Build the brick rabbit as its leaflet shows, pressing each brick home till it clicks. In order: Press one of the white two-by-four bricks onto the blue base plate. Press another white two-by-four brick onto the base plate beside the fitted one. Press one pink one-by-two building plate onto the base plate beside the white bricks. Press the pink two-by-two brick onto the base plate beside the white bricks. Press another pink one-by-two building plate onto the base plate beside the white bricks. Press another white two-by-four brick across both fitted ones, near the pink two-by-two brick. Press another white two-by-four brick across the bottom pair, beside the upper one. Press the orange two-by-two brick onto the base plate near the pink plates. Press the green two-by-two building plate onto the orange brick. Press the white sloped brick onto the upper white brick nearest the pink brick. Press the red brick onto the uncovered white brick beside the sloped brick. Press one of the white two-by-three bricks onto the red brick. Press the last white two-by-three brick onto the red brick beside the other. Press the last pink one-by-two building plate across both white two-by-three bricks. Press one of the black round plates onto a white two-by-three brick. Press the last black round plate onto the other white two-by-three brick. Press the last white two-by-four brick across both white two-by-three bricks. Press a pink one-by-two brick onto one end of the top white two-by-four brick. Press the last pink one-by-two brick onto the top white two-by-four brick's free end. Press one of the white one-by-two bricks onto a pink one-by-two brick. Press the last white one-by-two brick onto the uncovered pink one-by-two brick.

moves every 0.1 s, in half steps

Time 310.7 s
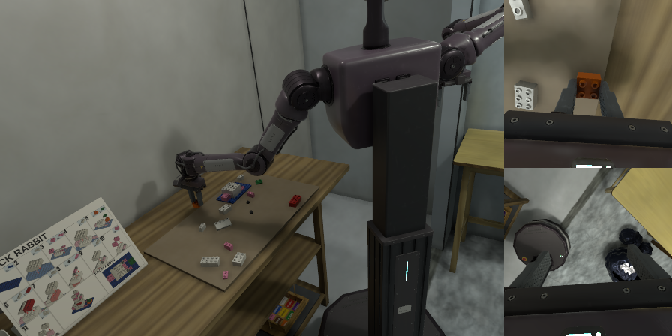C527 R692646618500600500599500516110e707551549 L412704578500600500416500554030e486640532

L570474565
L569474563
L569474563
L569478563500498500500
L568486566
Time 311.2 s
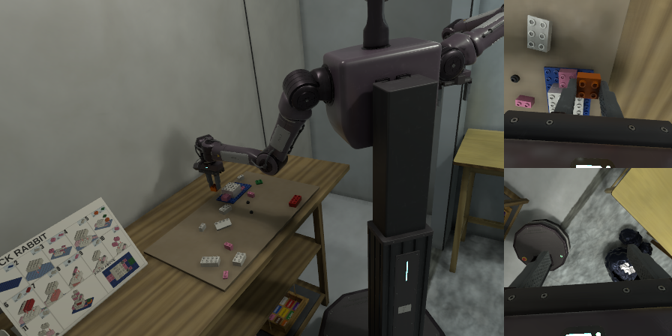C527 R693646618500600500599500516110e707551549 L431698597499600500415500553030e498644538

L571494567
L570500565
L570504565502498499500
L567512562
L559522555
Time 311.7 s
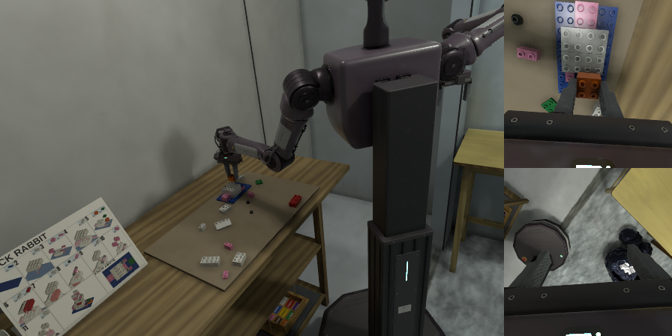C527 R693646618500600500599500516110e707551549 L450699615499600500415500552030e504645543

L544534540
L528538525
L515528513
L507516506
L503506501
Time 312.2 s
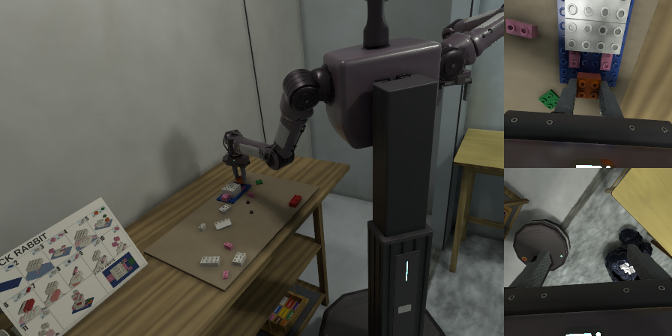C527 R693646618500600500599500516110e707551549 L456707621500600500415500552030e504644545

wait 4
L497498497
hold
hold
L499500498
hold
L499500498
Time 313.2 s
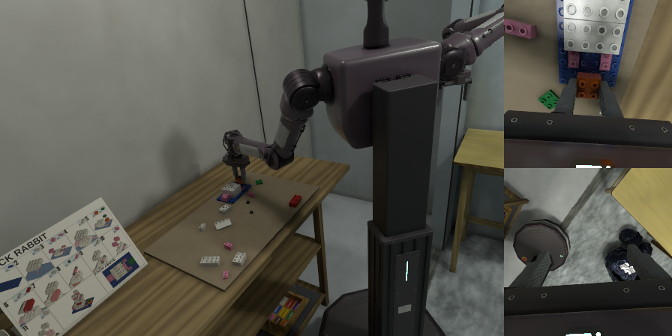C527 R693646618500600500599500516110e707551549 L456707621500600500415500552030e504644545

L499510498
L498518496
L498516496
L499510498
L499506498
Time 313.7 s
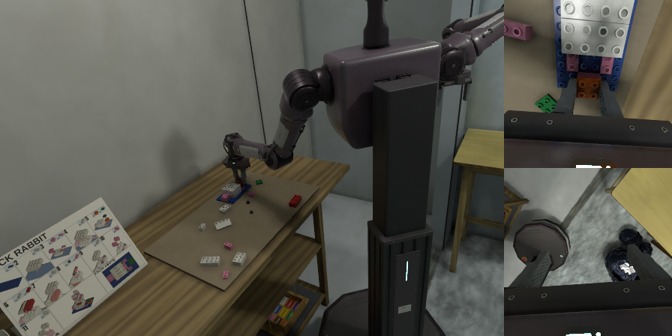C527 R693646618500600500599500516110e707551549 L456710621500600500415500552030e503644545

L499504498
hold
hold
hold
L499510498
L499518498
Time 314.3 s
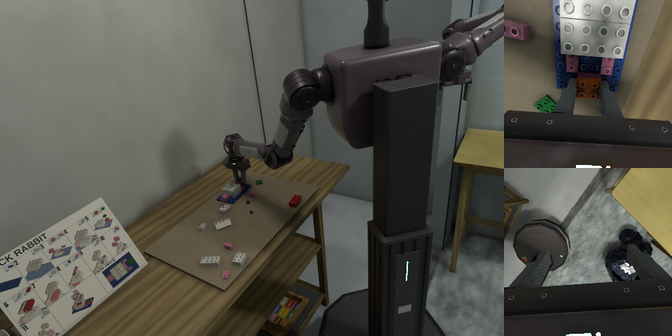C527 R693646618500600500599500516110e707551549 L456711621500600500415499552030e503644545

L499520498
L499520498
hold
hold
hold
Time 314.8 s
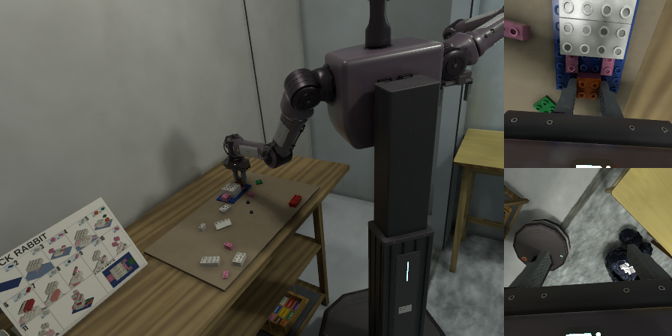C527 R693646617500600500599500516110e707551550 L456712621500600500415500552030e502643546

L499510498500500500511
L499500498
L499498498
hold
L502496495
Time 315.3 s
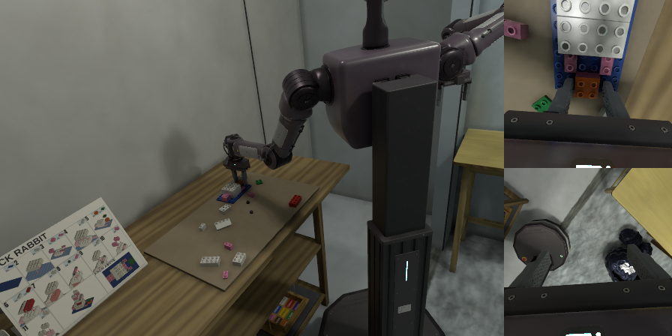C527 R692646618500600500599500516110e707551549 L456712621500600500415500552041e503644546

hold
hold
hold
hold
hold
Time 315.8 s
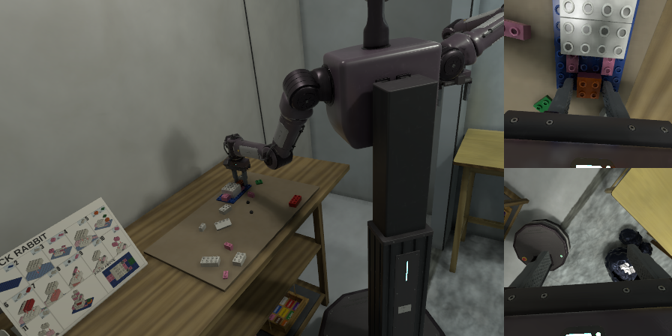C527 R693646618500600500599500516110e707551549 L456712621500600500415500552041e503644545

hold
L499474498
L503452497500498500500
L520456500500482500500
L538476501500464500500
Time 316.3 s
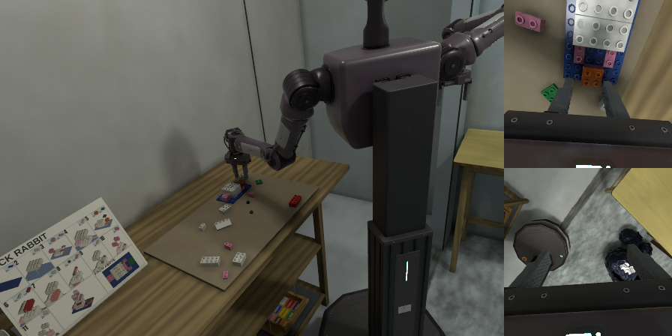C527 R693646618500600500599500516110e707551549 L459704621500600500410500544041e506645545

L547490503500452500500
L552500503499448498500
L554506505500448500500
L552510503500448500500
L543514503500456500500
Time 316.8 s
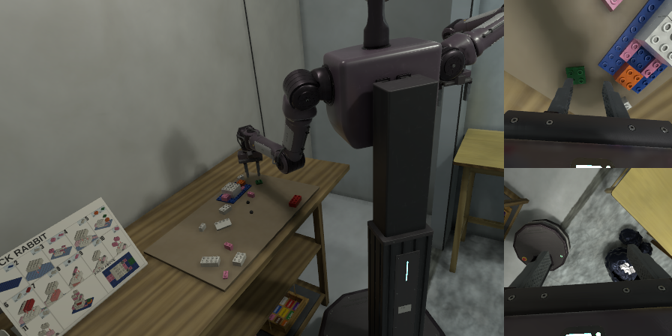C527 R693646618500600500599500516110e707551549 L473705623500600500400500497041e513648542

L531516502500468500500
L520514500502480499500
L511510500502488499500
hold
hold
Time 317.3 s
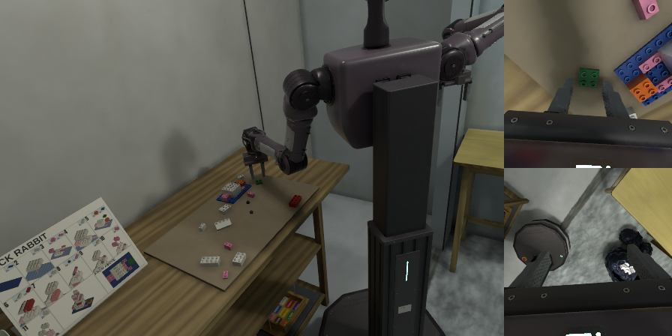C527 R693646618500600500599500516110e707551549 L477708623500600500402500482041e516649541

hold
L498524496
L497546499499500498479
L497536499
L497514499
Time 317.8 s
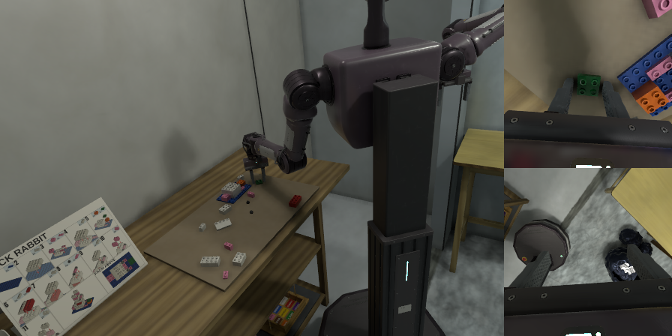C527 R693646618500600500599500516110e707551549 L477714624500600500402500482041e515649542

hold
hold
L499498498
hold
hold
hold
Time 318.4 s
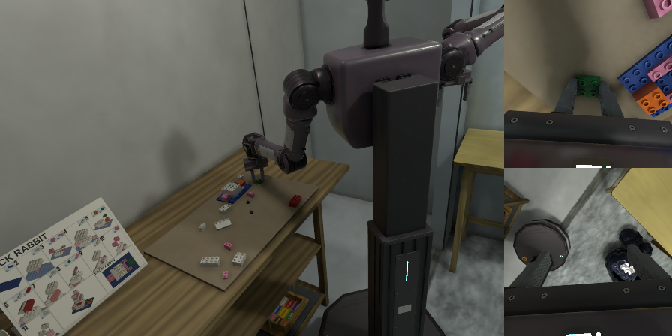C527 R693646618500600500599500516110e707551549 L477715623500600500402500482031e515649542

L499478498
L497458497500504500500
L481454495500520500500
L462462493500536500500
L448472492500546500500
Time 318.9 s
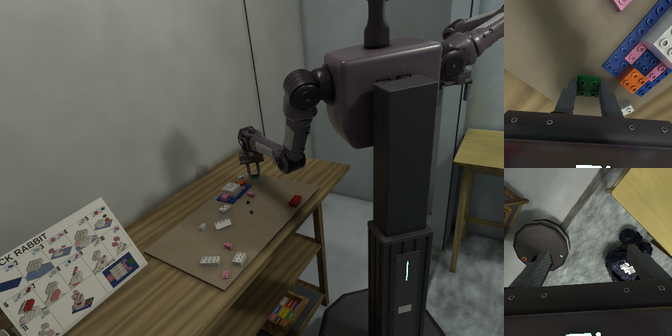C527 R693646618500600500599500516110e707551549 L472705623500600500400500502031e514648542

L444482492500550500500
L443490490500552500500
L448494490500552500500
L455500491500542500500
L465504496500532500500
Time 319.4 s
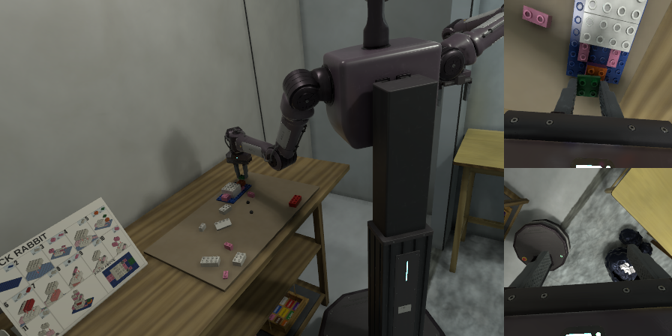C527 R693646618500600500599500516110e707551549 L458704621500600499411500545031e506645545

L479508496500520500500
L488506497503512501500
hold
L498500496500500500500
hold
hold
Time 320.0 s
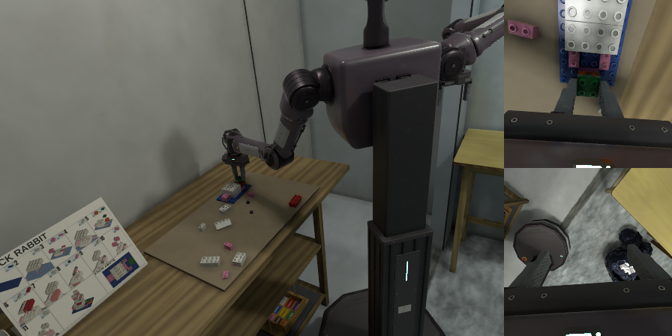C527 R693646618500600500599500516110e707551549 L456705621500600500414500552031e504644546

L499506498
L499514498
L499512498
L499506498
hold
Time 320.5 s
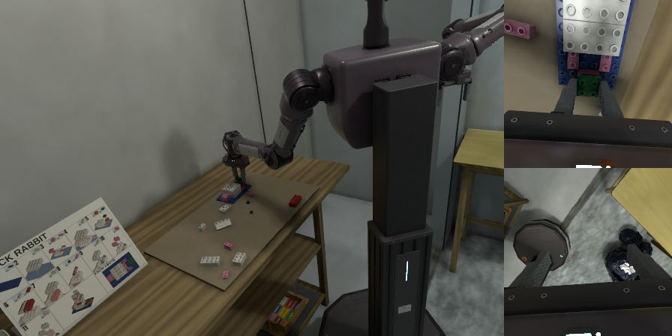C527 R693646618500600500599500516110e707551549 L456707621500600500414500552031e503644546

hold
L500500496
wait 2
L500502496
L500508496
L500516496
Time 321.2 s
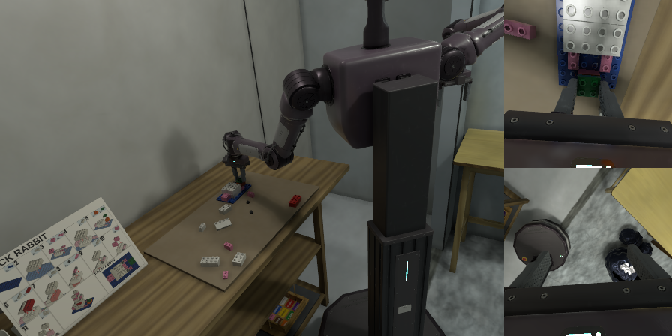C527 R693646618500600500599500516110e707551549 L456708621500600500414499552031e504644545

L500520496
L498520496
L500520496
hold
hold
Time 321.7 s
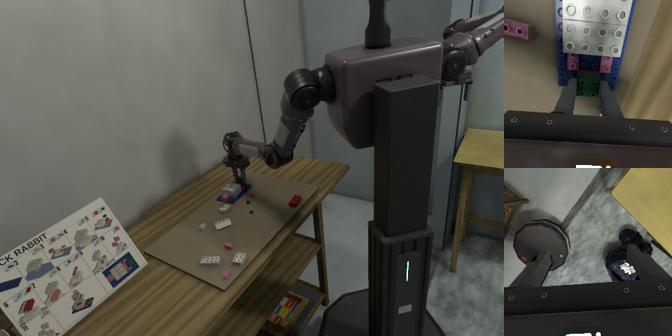C527 R693646618500600500599500516110e707551549 L456708621500600500414500552031e503643546

L498508496500500500511
L499500498
L499498498
hold
hold
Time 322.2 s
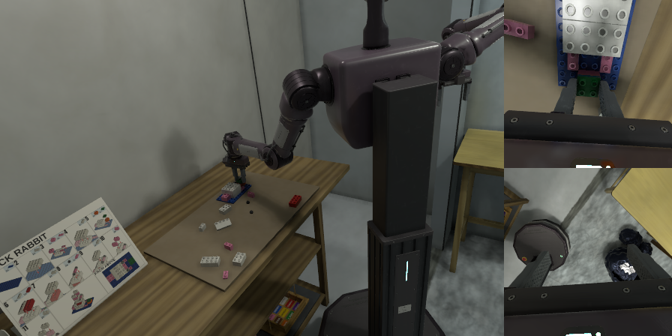C527 R693646618500600500599500516110e707551549 L456708621500600500414500552037e503644545

hold
hold
hold
L499478498
L499456492500502500500
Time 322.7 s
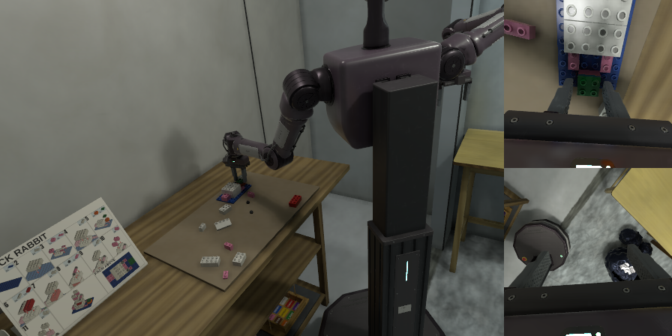C527 R693646618500600500599500516110e707551549 L456707621500600500414500552042e504644545

L492454466500508500500
L485468437499516498473
L478482411499520498500
L476494399500522500500
L475500398500524500500
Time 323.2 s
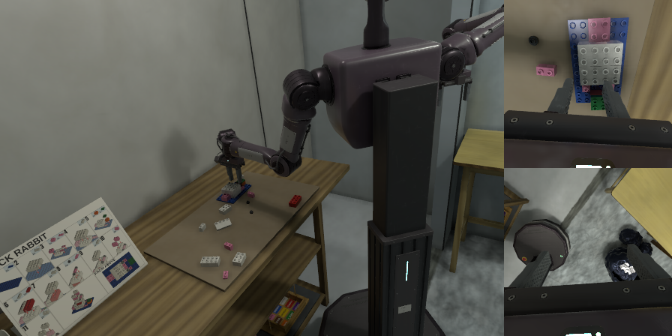C527 R693646618500600500599500516110e707551549 L452699603500600500423500564041e511649538

L475502398500524500500
L475506398498524501500
L476508399498524501500e523510468
L476512399499522498500
L476518399499522498500
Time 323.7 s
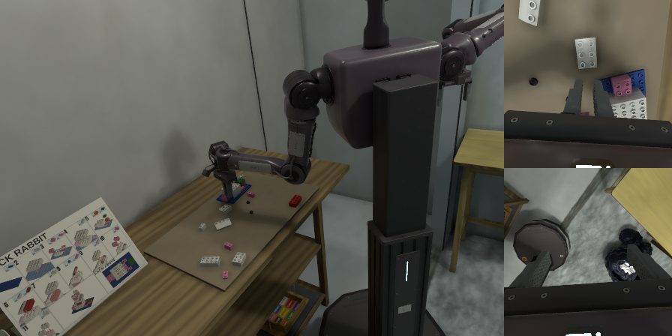C527 R693646618500600500599500516110e707551549 L445701575500600500439500579015e518652530

L476520399500524500500
L477520403500524500500
L479516417498520501500
L484514433498514501500
L488512453500510500500
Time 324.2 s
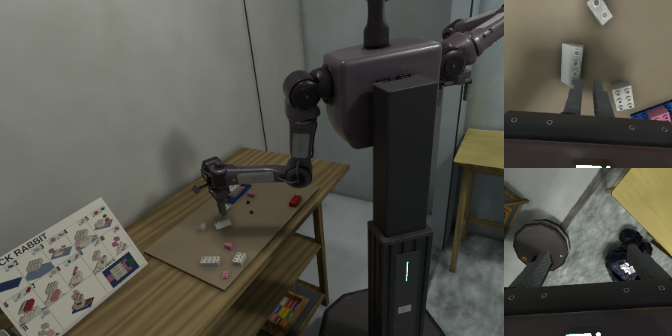C527 R693646618500600500599500516110e707551549 L440706552500600500456500590015e519653525

L492510466500508500500
L495506478
L496504486500502500500
hold
hold
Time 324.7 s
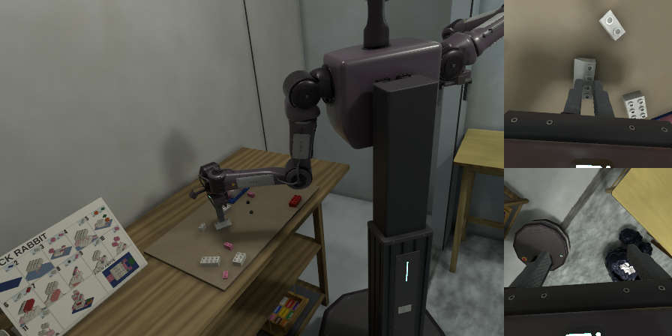C527 R693646618500600500599500516110e707551549 L438708547500600500460500591015e519653523

hold
hold
L499506498
L499512498
L499512498
L497508499
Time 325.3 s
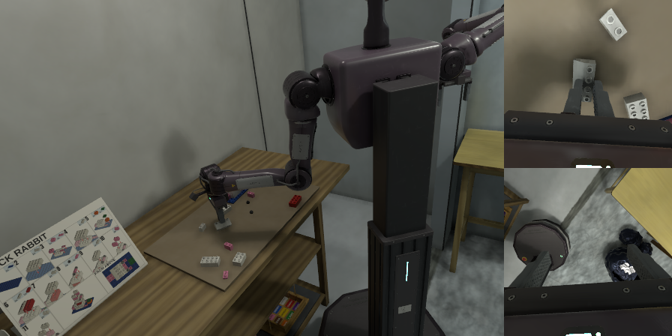C527 R693646618500600500599500516110e707551549 L438710547500600500460500591015e518653521

hold
hold
L501500497500500500485
hold
hold
hold
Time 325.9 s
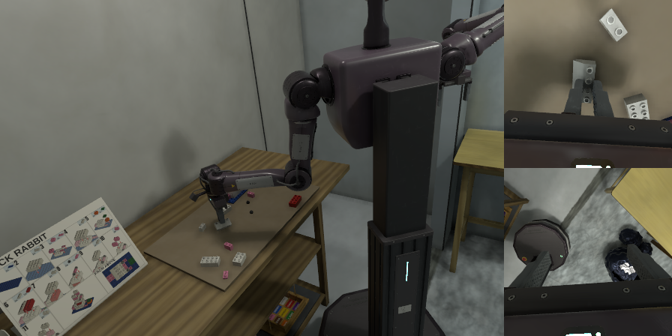C527 R693646618500600500599500516110e707551549 L438710547500600500460500591009e518654521

hold
hold
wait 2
L497478499
L499458503500502500500
L503458527500514500500
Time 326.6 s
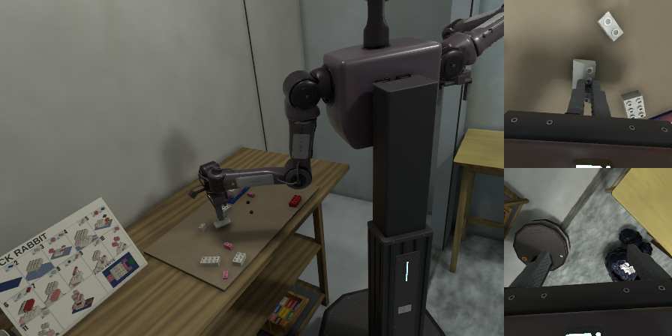C527 R693646618500600500599500516110e707551549 L438707547500600500460500592009e519653525

L507466556500528500500
L509472575500538500500
L509476586500544500500
L511480589499546498500
L509482590502546499500
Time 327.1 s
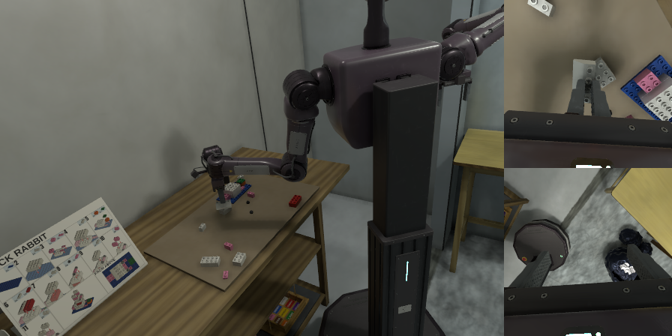C527 R693646618500600500599500516110e707551549 L441698568500600499495501600009e516651534

L509484590502546499500
L511484589502544499500
L511486589500544500500
L510490587500544500500
L508498573502538499500
